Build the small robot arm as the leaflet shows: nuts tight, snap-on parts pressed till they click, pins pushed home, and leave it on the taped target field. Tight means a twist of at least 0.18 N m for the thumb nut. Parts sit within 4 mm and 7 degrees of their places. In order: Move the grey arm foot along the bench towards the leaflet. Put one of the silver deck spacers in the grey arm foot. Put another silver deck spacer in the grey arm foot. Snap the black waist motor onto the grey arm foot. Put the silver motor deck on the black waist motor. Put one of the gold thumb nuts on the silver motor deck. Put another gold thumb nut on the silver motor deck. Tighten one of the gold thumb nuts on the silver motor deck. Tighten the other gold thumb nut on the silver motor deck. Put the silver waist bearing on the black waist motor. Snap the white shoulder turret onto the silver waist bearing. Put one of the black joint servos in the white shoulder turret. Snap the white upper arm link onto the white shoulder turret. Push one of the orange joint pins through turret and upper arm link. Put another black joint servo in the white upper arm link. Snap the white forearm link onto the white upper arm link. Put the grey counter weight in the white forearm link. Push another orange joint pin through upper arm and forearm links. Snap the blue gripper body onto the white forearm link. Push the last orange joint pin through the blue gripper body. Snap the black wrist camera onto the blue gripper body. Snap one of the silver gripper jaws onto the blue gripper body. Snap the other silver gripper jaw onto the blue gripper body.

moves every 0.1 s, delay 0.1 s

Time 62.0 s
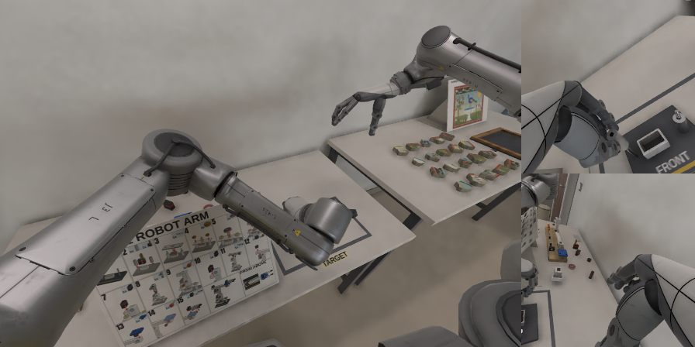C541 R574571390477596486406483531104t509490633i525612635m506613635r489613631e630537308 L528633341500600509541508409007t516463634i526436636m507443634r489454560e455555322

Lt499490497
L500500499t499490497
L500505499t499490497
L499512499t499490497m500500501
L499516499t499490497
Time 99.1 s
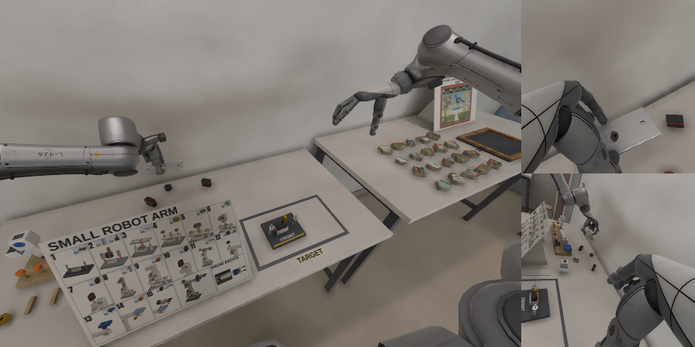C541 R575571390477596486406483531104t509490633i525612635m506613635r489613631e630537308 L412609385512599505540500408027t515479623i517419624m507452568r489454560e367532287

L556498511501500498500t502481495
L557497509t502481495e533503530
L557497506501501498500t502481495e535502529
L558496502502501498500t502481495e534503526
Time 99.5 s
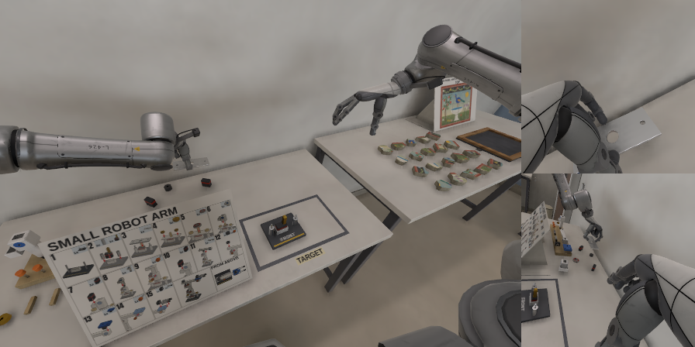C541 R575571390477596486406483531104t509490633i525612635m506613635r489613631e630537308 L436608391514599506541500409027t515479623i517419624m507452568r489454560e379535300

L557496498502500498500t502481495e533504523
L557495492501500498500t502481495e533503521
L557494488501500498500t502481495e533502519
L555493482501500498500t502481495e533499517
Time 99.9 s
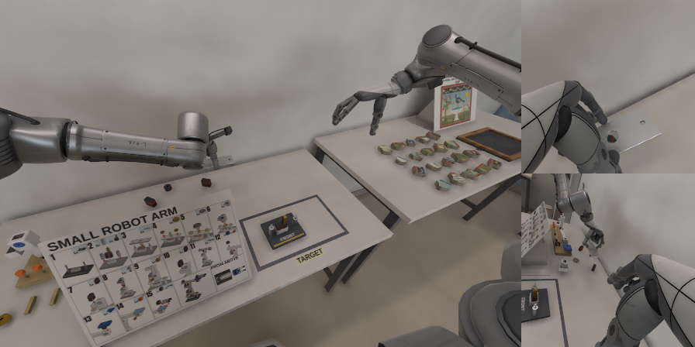C541 R575571390477596485406483531104t509490633i525612635m506613635r489613631e630537308 L460607391516598508540500408027t515479623i517419624m507452568r489454560e392535309

L553494477500500498500t502481495
L551493470500500498500t502481495
L548493466t502481495
L544493462501500498500t502481495e526497509
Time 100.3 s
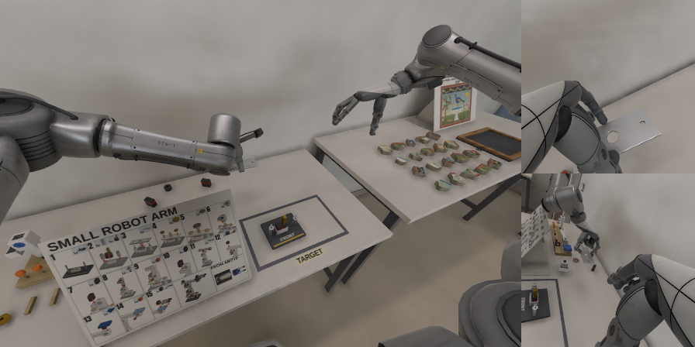C541 R575571390477596485406483531104t509490633i525612635m506613635r489613631e630537308 L482605382519598508540500409027t515479623i517419624m507452568r489454560e404535315

L543495460t502481495e528498509
L542499459500501498500t502481495e531501509
L542504460t502481495e532503509
L540513462500500498500t502481495e535510509
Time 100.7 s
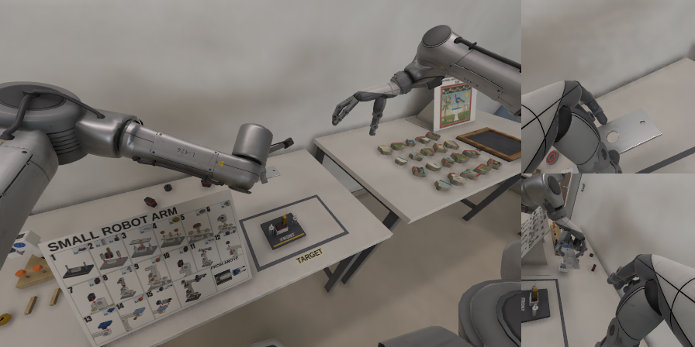C541 R575571390477596486406483531104t509490633i525612635m506613635r489613631e630537308 L501603367521597510540500408027t515479623i517419624m507452568r489454560e415534319

L538522464t502481495
L530533471500500499500t502481495
L520540479500501499500t502481495
L510540488t502481495e514530503
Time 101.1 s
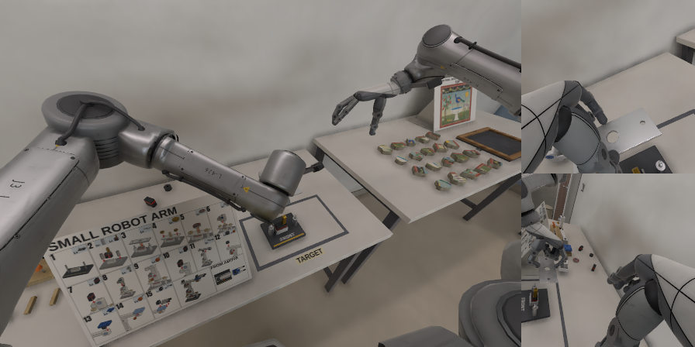C541 R575571390477596486406482531104t509490633i525612635m506613635r489613631e630537308 L516612353523597510540500408027t515479623i517419624m507452568r489454560e429540322

L503535494500500498500t502481495e508525502
L500527498t502481495
L499520498t502481495
L499510499t502481495
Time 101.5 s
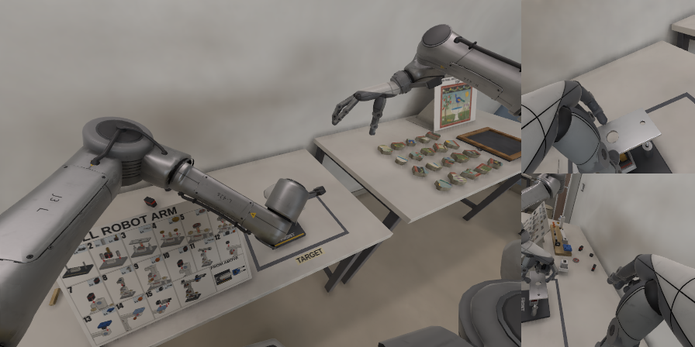C541 R575571390477596486406483531104t509490633i525612635m506613635r489613631e630537308 L519627350524596510540499408027t515479623i517419624m507452568r489454560e433551323

L499502499t502481495
Lt502481495
Lt502481495
Lt502481495
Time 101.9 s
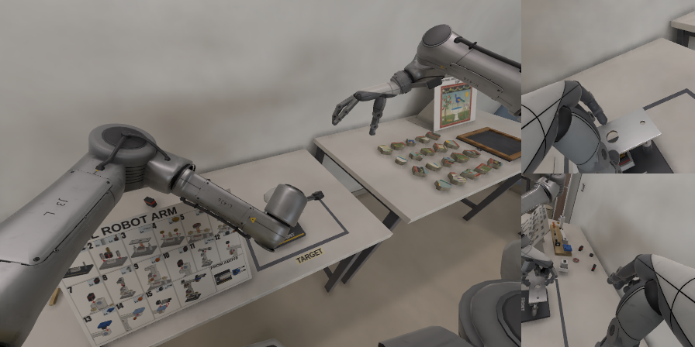C541 R575571390477596486406483531104t509490633i525612635m506613635r489613631e630537308 L519630350525596510540499408027t515479623i517419624m507452568r489454560e433553323

Lt502481495
L498499499t502481495
L497499499t502481495
Lt502481495
Lt502481495
Lt502481495
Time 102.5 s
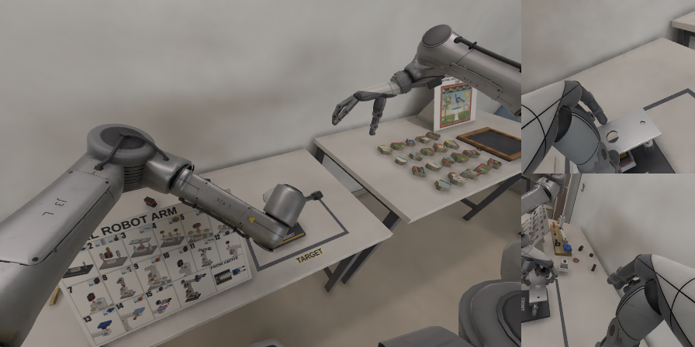C541 R575571390477596486406483531104t509490633i525612635m506613635r489613631e630537308 L518630350525596510540499408027t515479623i517419624m507452568r489454560e432553323

Lt502481495
L500500498501500500500t502481495
L501502495502499499500t502481495
L501504494502499498500t502481495
L500505496t502481495
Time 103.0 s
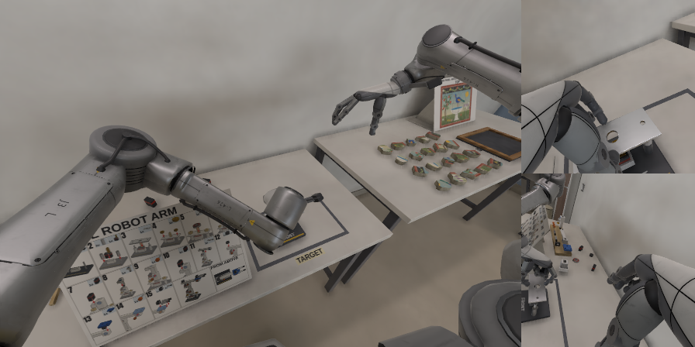C541 R575571390477596486406483531104t509490633i525612635m506613635r489613631e630537308 L519631349525596511541500409027t515479623i517419624m507452568r489454560e432554323

L499506498t502481495
L499506499t502481495
L499505499t502481495
L499505499t502481495
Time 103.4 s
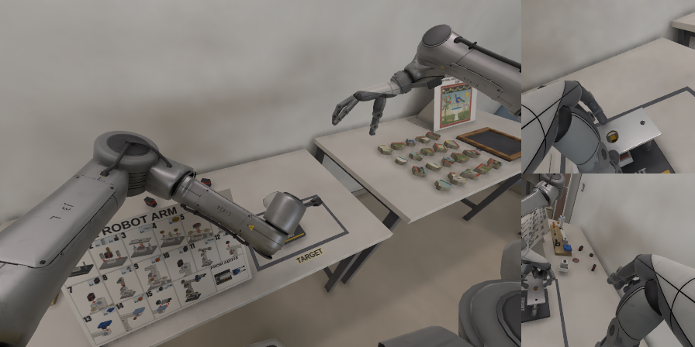C541 R575571390477596486406483531104t509490633i525612635m506613635r489613631e630537308 L519634349526596512541500409027t515479623i517419624m507452568r489454560e432557323

L500504499t502481495
Lt502481495
Lt502481495
Lt502481495
Lt502481495
L499501498t502481495
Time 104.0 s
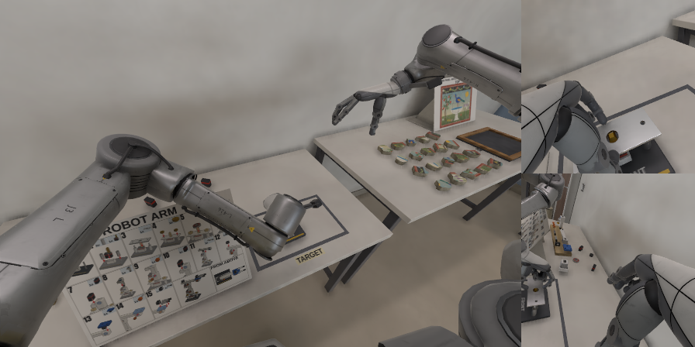C541 R575571390477596486406483531104t509490633i525612635m506613635r489613631e630537308 L519635349526596512541500409027t515479623i517419624m507452568r489454560e433558323

L499505498t502481495e503502500
L499509499t502481495e505503500
L499509500t502481495e503507499
L499508499t502481495e501508499
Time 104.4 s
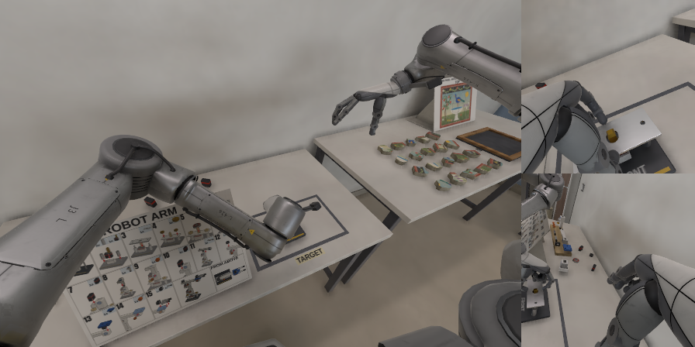C541 R575571390477596486406483531104t509490633i525612635m506613635r489613631e630537308 L519638349526596512541500409027t515479623i517419624m507452568r489454560e433559323

Lt502481495
Lt502481495
L499498499501500500500t502481495
Lt502481495
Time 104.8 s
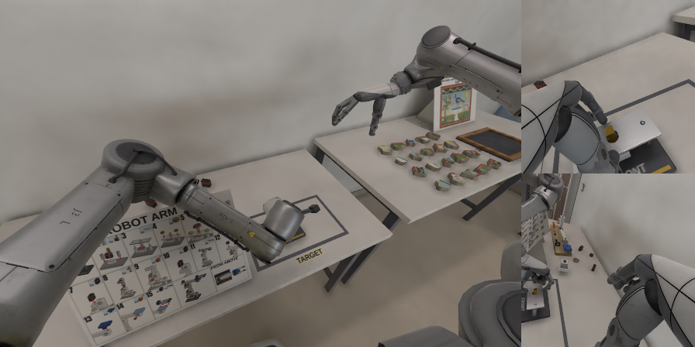C541 R575571390477596486406483531104t509490633i525612635m506613635r489613631e630537308 L519640349526596512541500409027t515479623i517419624m507452568r489454560e433561322

Lt502481495
L500500499t502481495
L500504499t502481495e500509499
L499506499t502481495e499515498
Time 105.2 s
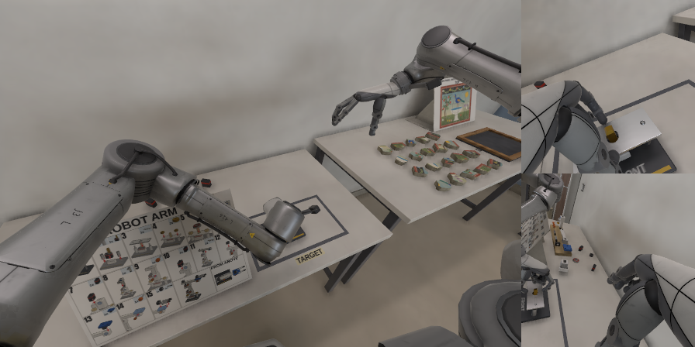C541 R575571390477596486406483531104t509490633i525612635m506613635r489613631e630537308 L519641349526596512541501409027t515479623i517419624m507452568r489454560e434561322

L499507499t502481495e497518497
L499505499t502481495e497515497
L499504499t501481495
L499503499t501481495
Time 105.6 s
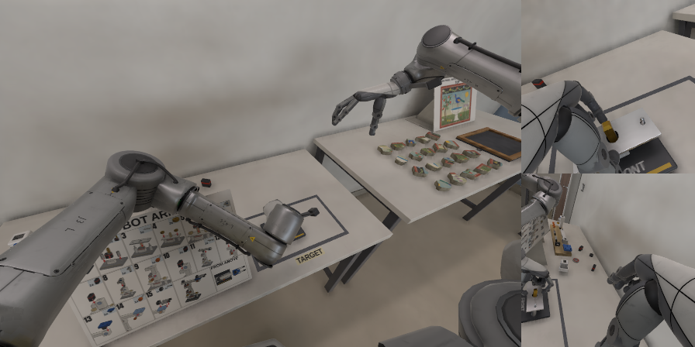C541 R575571390477596486406483531104t509490633i525612635m506613635r489613631e630537308 L519643349526596512541501409027t515479623i517419624m507452568r489454560e432567321

Lt501481495
Lt502481495
Lt502481495
Lt502481495
Lt502481495e502496501
Lt502481495e510481504
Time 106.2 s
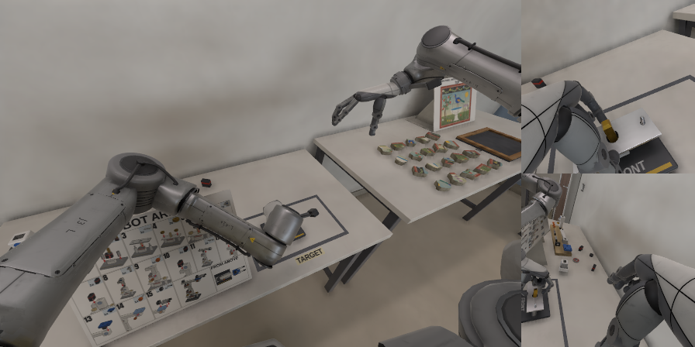C541 R575571390477596486406483531104t509490633i525612635m506613635r489613631e630537308 L519644349526596512541501409027t515479623i517419624m507452568r489454560e432568321

Lt502481495e513472505
Lt502481495e517467505
Lt502481495
Lt502481495
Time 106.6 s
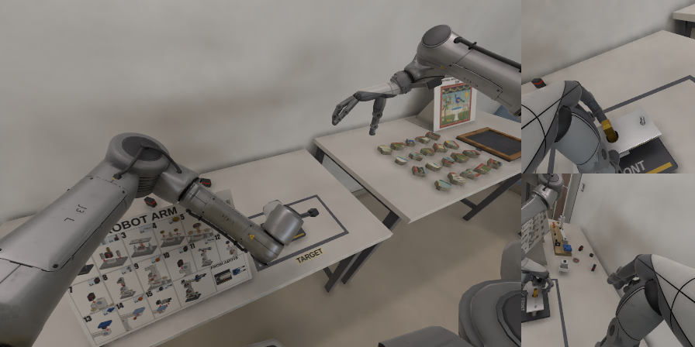C541 R575570390477596486406483531104t509490633i525612635m506613635r489613631e630537308 L519643349526596513541501409027t515479622i517419624m507452568r489454560e437557323

Lt502481495
Lt502481495
Lt502481495
Lt502482496i503518494
Lt500491498i501509497
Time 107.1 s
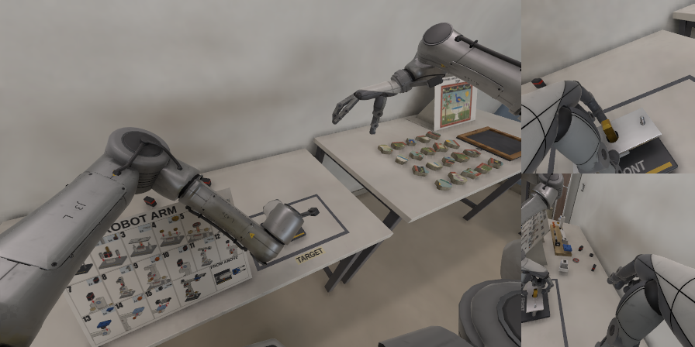C541 R575570390477596486406483531104t509490633i525612635m506613635r489613631e630537308 L519643349526596512541501409027t515479622i517419624m507452568r489454560e437555323

Lt500501500i499500500
Li500499500
Lt500501500
Lt500502500i500498500
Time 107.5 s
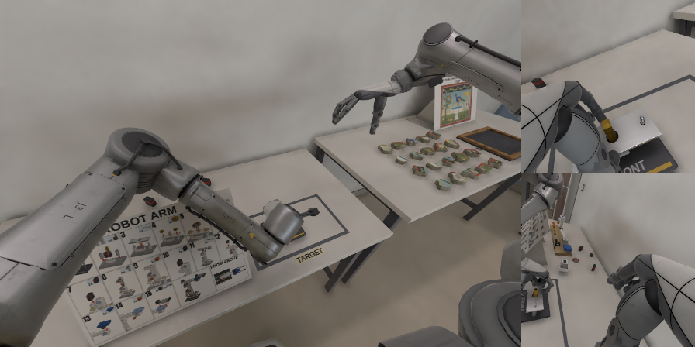C541 R575570390477596486406483531104t509490633i525612635m506613635r489613631e630537308 L519643349526596512541501409028t515479622i517419624m507452568r489454560e437555323

Lt499503501i499497501m500501503r500501503
Lt499503502i499497502m500501506r500501506
Lm500500506r500501506
L499493499m500500507r500501506
L499484499m500500506r500501505e492502499
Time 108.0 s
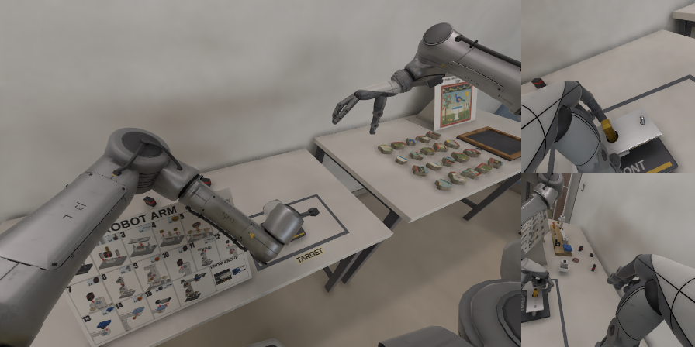C541 R575570390477596486406483531104t509490633i525612635m506613635r489613631e630537308 L519643349526596512541501409032t514483624i516415626m507453573r489455565e437555323

L500477499m500501505r500501504e489505499
L500475498m500500503e489506499
L499481499e491507499
hold
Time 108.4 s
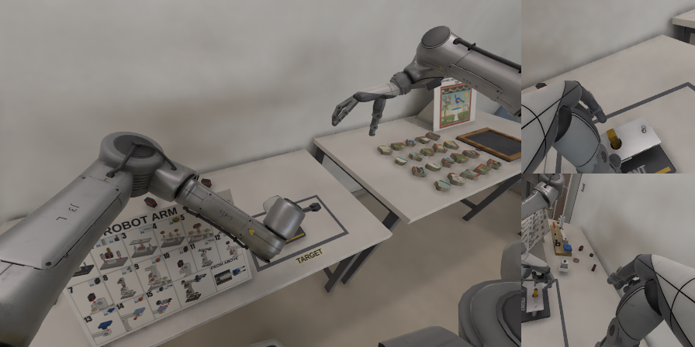C541 R575571390477596485406483531104t509490633i525612635m506613635r489613631e630537308 L519636349526596512541501409032t514483624i516415626m507453580r489456571e434557323

hold
hold
hold
Lt500501500i500498501m500500501
Lt499506505i502491506m499499514
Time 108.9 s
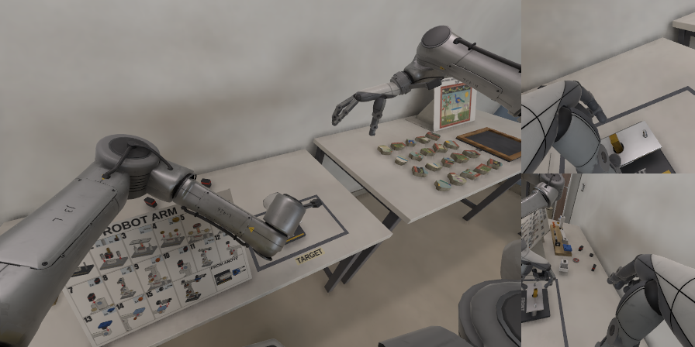C541 R575571390477596485406483531104t509490633i525612635m506613635r489613631e630537308 L519634349526596512541501409032t514483624i516415626m507453580r489456571e432558322

Lt497516509i505482509m498488536
Lt496522508i505477507m499456550
Lt497519504i506484503m501444538
Li506493500m502449517
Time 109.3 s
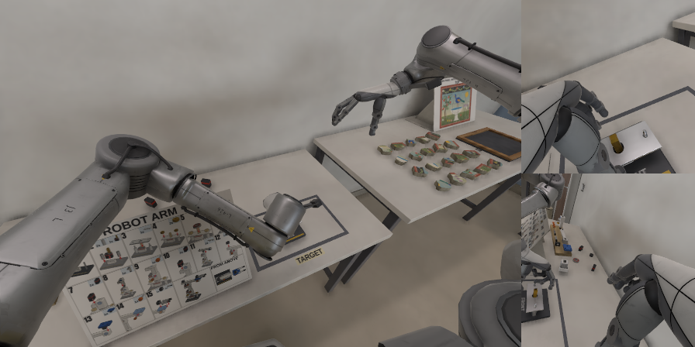C541 R575571390477596486406483531104t509490633i525612635m506613635r489613631e630537308 L519634349526596512541501409064t511498633i520396635m505440618r489456571e432558323

Lt499505499i504498500m502472503
hold
Lt500499500m500500499
L497493503t501495501i500503501m500506500
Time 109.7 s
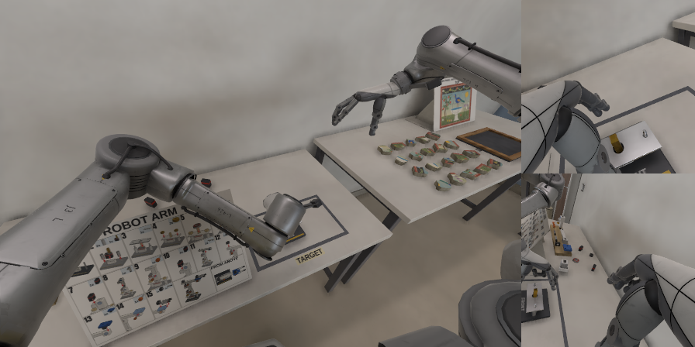C541 R575571390477596486406483531104t509490633i525612635m506613635r489613631e630537308 L519634349526596512541501409104t509509633i525388635m507388636r489456571e432558322

L494483510t501492501i500507501m500509500
L489472518t502490500i500510500m500510500
L485464523t502490500i500510500m500511500e484472500
L480458525t501491500i500509499m500511500e478467498
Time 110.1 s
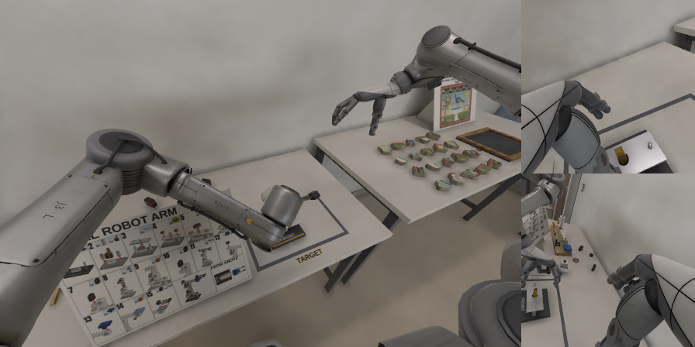C541 R575571390477596486406482531104t509490633i525612635m506613635r489613631e630537308 L517629353526596512541501409088t510501634i525396636m507397635r489456571e429554322

L475456524t501491500i500509500m500511500e475467495
L469456521500499500500t502490500i500510500m500511500e472470493
L465457518t502490500i500510500m500511500e469470490
L461459513500496501500t502490500i500511500m500511500
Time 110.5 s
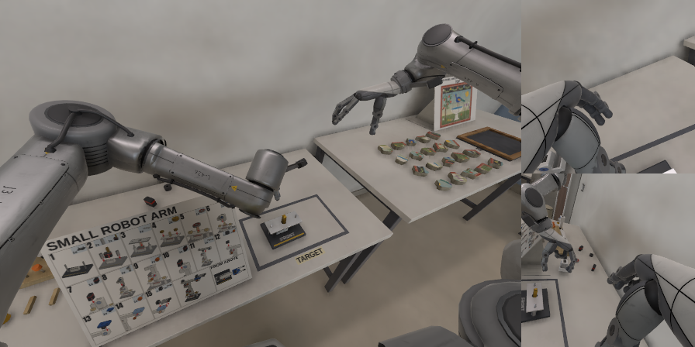C541 R575571390477596485406483531104t509490633i525612635m506613635r489613631e630537308 L507611363526596512541501409063t512489634i525408636m507411635r489456571e419540320

L457463507499492502500t502491500i500511500m500506500
L454466502498490503500t501491500i500510500m500505500
L451471496498489504500t500497500i500505500m500504500e475476485
L448476490498488504500t500497500i500503500m500503500e474478483
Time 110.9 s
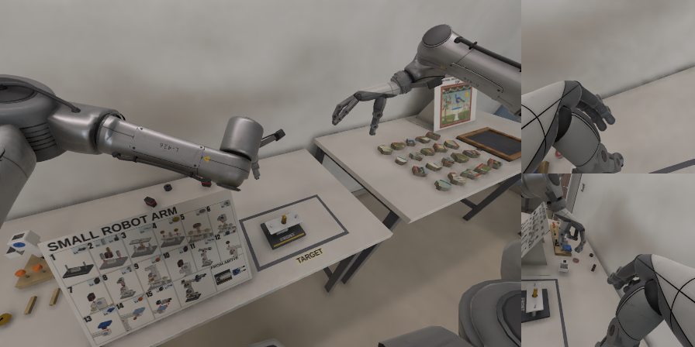C541 R575571390477596486406482531104t509490633i525612635m506613635r489613631e630537308 L490596367523596513549500413040t514478634i525421636m507421635r489456571e406529315

L447480486498487504500t500498499i500503499e472480481
L447483484498486504500t501489498i500507499m500505499r500500498e474484481
L446485483498486504500t500501500i500501500m500501500r500500501e473485479
L446486482497486504500t500494499i500503500m500504499r500500499e473488478
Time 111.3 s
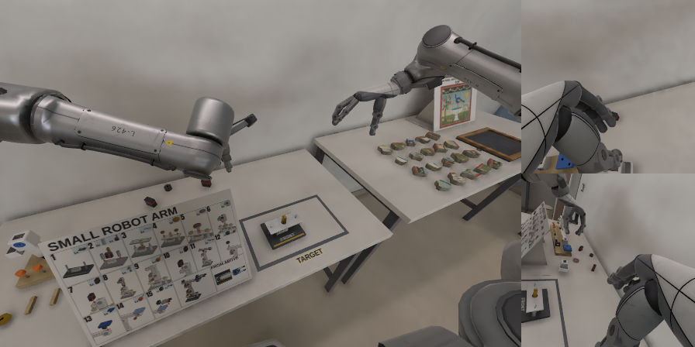C541 R575571390477596486406482531104t509490633i525612635m506613635r489613631e630537308 L469587363516598515564501423030t515473633i525427635m507425635r489456570e394521307

L445488482496486504500t499504501i500497500m500497500r500500501e473488476
L446490483496486504500e474490476
L445493483497486504500m500497501e475494476
L446503485497486503500e476500478
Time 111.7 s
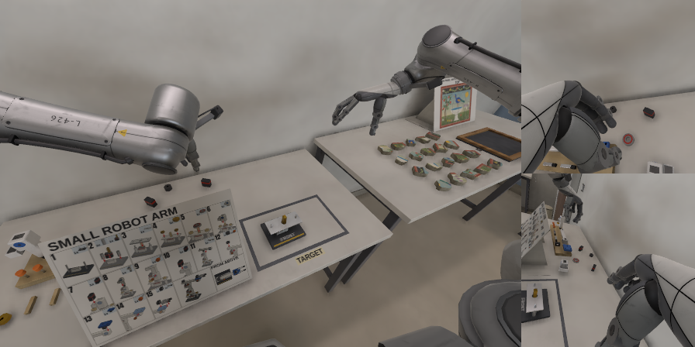C541 R575571390477596486406482531104t509490633i525612635m506613635r489613631e630537308 L447582356509599513577501436030t515472634i525426635m507425635r489456571e382516296

L449518486496486503500e479508483
L453529487496487503500e482515488
L455533486496488503500e484518490
L455534483497488503500e482518488
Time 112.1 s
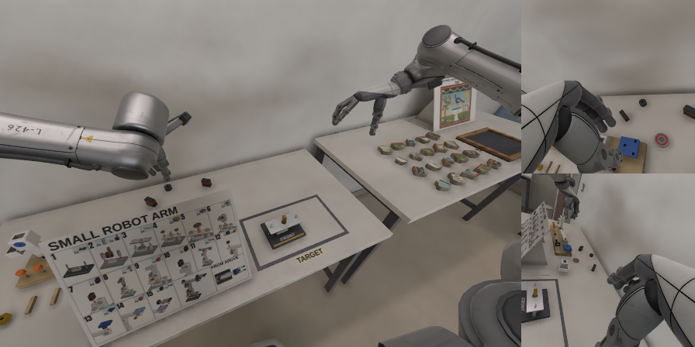C541 R575571390477596486406482531104t509490633i525612635m506613635r489613631e630537309 L426588351504599510588502452033t515474634i525425635m507424635r489456571e372518288

L456533481497488502500e482518486
L455530480498489502500e481516482
L453526478498492501500e479514475
L451521476499495501500e476511467
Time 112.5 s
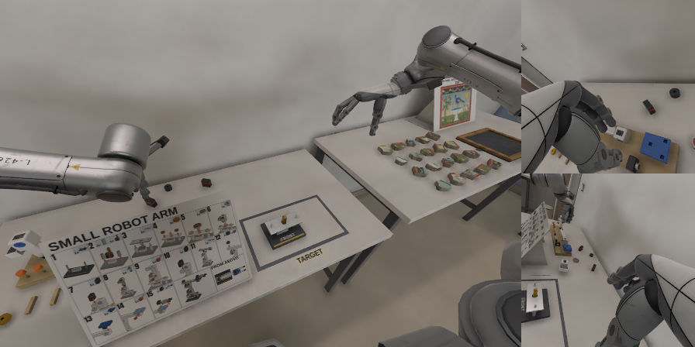C541 R575571390477596486406483531104t509490633i525612635m506613635r489613631e630537308 L408602344500600506594502467033t515474634i525425635m507424635r489456571e364525281

L450515474e475508459
L451510472e477503454
L453505472
L458500475
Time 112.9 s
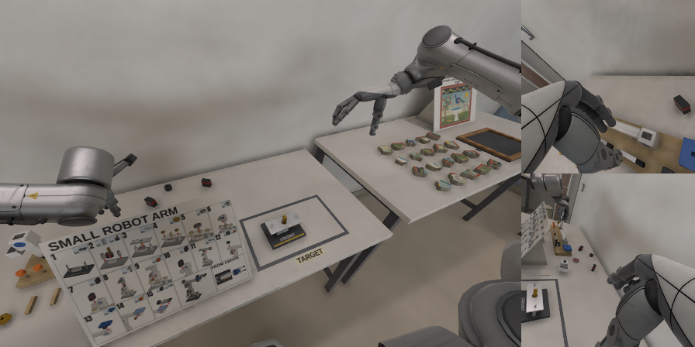C541 R575571390477596486406482531104t509490633i525612635m506613635r489613631e630537308 L388609333499600505596503471033t515474634i525425635m507424635r489456571e354527264

L464498478
L472498482
L479497487
L487497492
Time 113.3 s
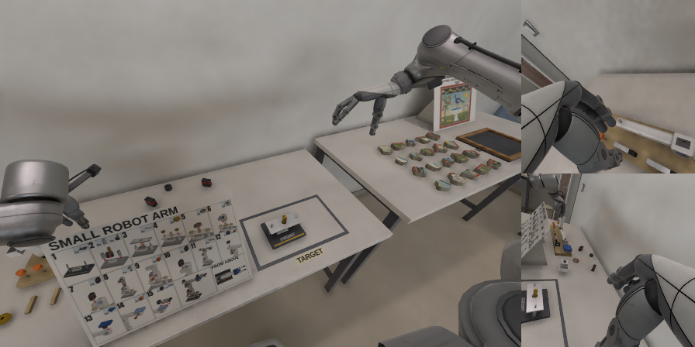C541 R575571390477596486406483531104t509490633i525612635m506613635r489613631e630538309 L373609325499600505596503471033t515474634i525425635m507424635r489456571e349527247

L494498496
hold
hold
hold
hold
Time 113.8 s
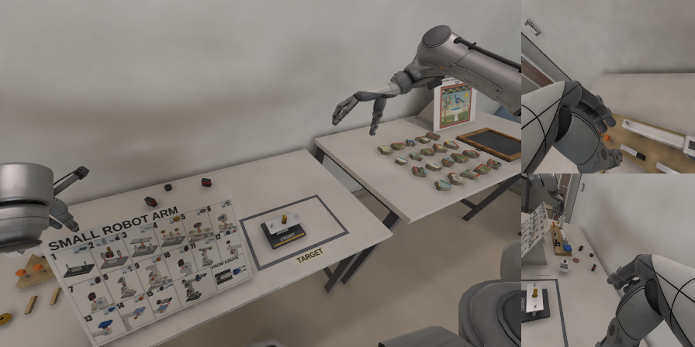C541 R575571390477596486406483531104t509490633i525612635m506613635r489613631e630538309 L369608323499600505596503471033t515474634i525425635m507424635r489456571e348527243

hold
L501500499
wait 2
L499500497
L492502490499499500500
L483505482
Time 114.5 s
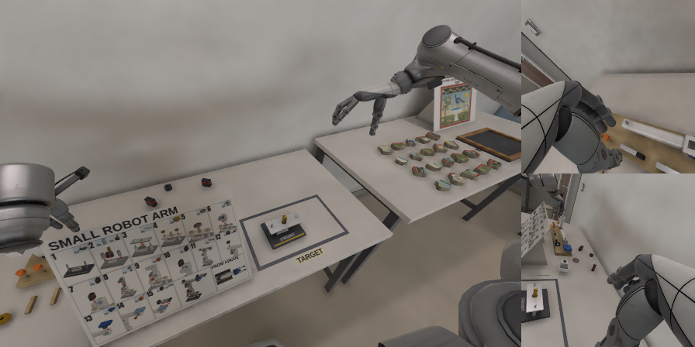C541 R575571390477596486406483531104t509490633i525612635m506613635r489613631e630538309 L369608323498600505596503471033t515474634i525425635m507424635r489456571e348527243

L473508474500498500500
L466511468500497500500
L462512463499497500500
L461513461499496501500
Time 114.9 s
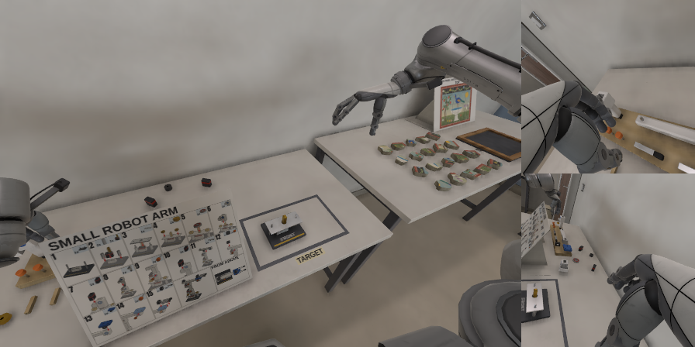C541 R575571390477596486406483531104t509490633i525612635m506613635r489613631e630538309 L360612314498600504597503474033t515474634i525425635m507424635r489456571e347527231

L460513460499496501500
L460514461499496501500
L460514460499496500500
L461516461499496500500
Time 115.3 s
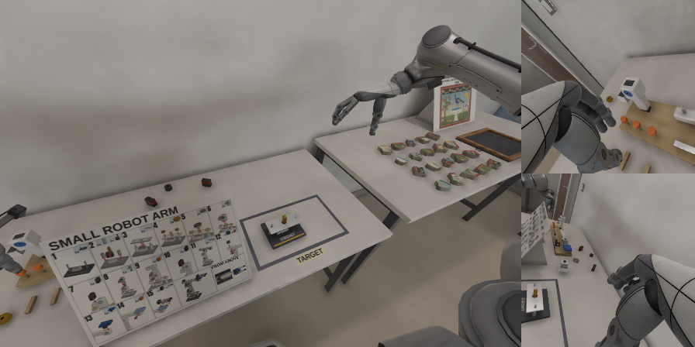C541 R575571390477596486406483531104t509490633i525612635m506613635r489613631e630538309 L343618298497600502598503479033t515474634i525425635m507424635r489456571e348526215

L464521465499496500500
L469528470499497501500
L480533480500498501500
L491534489500498501500
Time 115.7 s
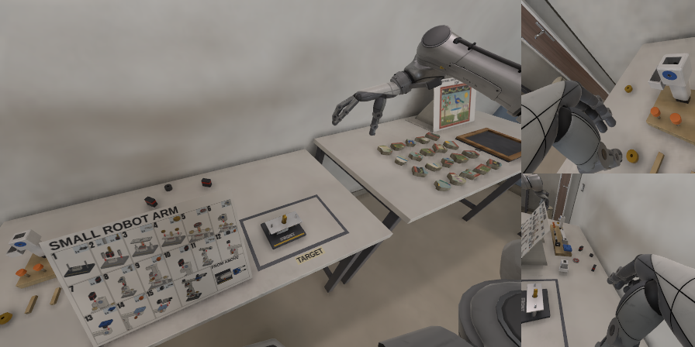C541 R575571390477596486406483531104t509490633i525612635m506613635r489613631e630538309 L328627284498600500599503484033t515474634i525425635m507424635r489456571e350525207

L498529496
L500521499
L500511499
hold
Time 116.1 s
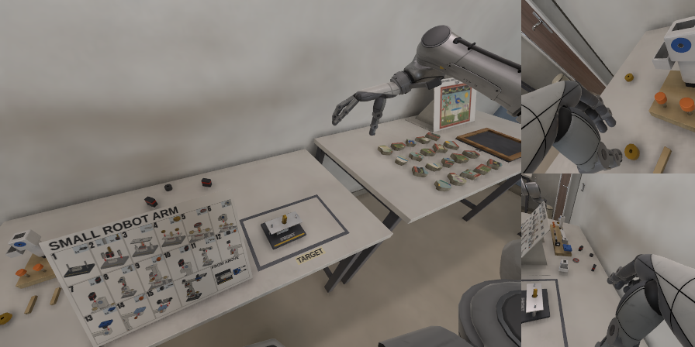C541 R575571390477596486406483531104t509490633i525612635m506613635r489613631e630538309 L326639281497600500599503485033t515474634i525425635m507424635r489456571e348529212

hold
hold
hold
hold
L501499500
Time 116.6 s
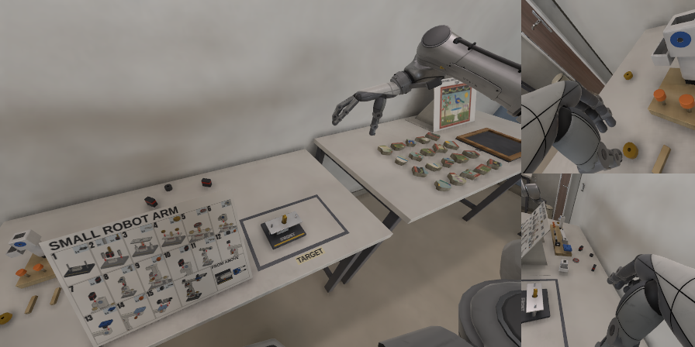C541 R575571390477596486406483531104t509490633i525612635m506613635r489613631e630538309 L326640281497600500599503486033t515474634i525425635m507424635r489456571e347529213

hold
hold
hold
L500510499
L500521499e496508518
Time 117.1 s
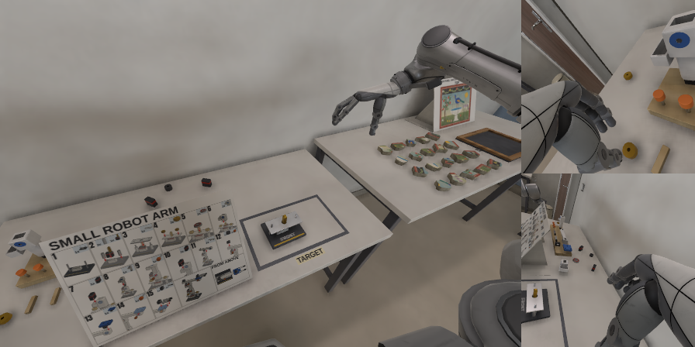C541 R575571390477596486406483531104t509490633i525612635m506613635r489613631e630538309 L326640281497600500599503486033t515474634i525425635m507424635r489456571e347529213

L501528499
L500527501
L501524499500500499500
L501518498
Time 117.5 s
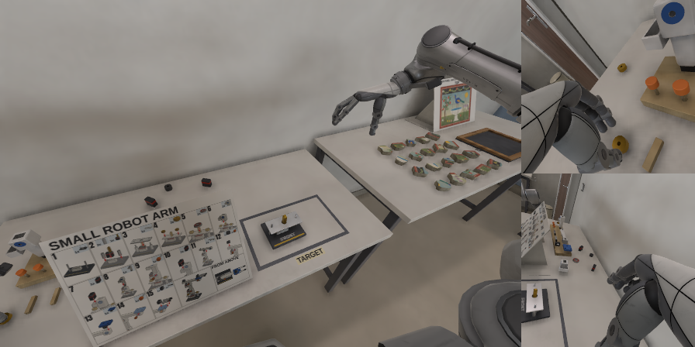C541 R575571390477596486406483531104t509490633i525612635m506613635r489613631e630538309 L326650282497600500599503485033t515474634i525425635m507424635r489456571e346533220

L501509499
hold
hold
Lt500498500m500502500
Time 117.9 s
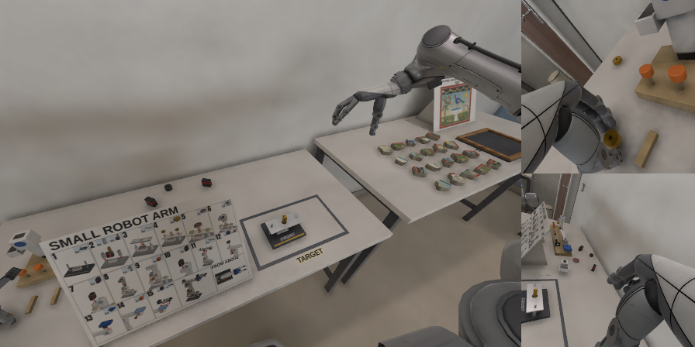C541 R575571390477596486406483531104t509490633i525612635m506613635r489613631e630538309 L326655281498600500599502485033t515474634i525425635m507424635r489456571e345536223

L500500499t501495500i500503500m500505500
Lm500505500
Lt501495500i500503501m500505500
Lt501496500i500503501m500505500
Lt501496500i500504500m500505500
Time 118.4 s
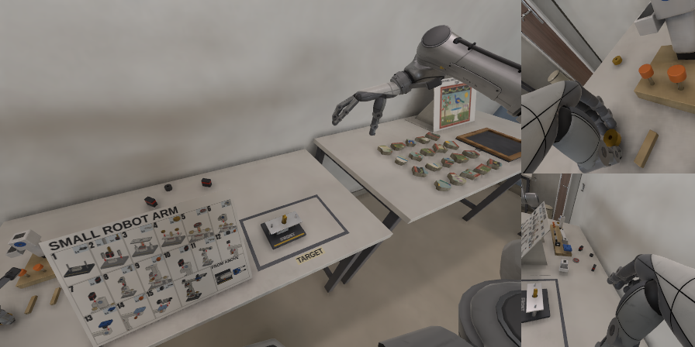C541 R575571390477596486406483531104t509490633i525612635m506613635r489613631e630538309 L326655281498600500599502485025t515470634i525428635m507430636r489456571e345536223

Lt500501500i500506500m500501500
Lt500501500i500506500
Li500506500
Lt501493499i500501499m500504499
